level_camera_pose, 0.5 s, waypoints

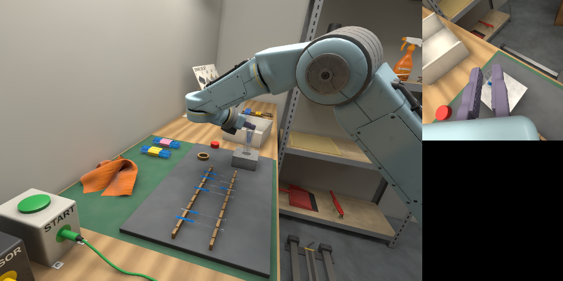R 146 214 660, 80 36 47, 51 0 -86, 14. Base. Camera 364, 4 39 92, 100 -10 0
R537553415580536547551500414014 B500500500

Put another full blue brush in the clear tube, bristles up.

R534549412579546540541508409014
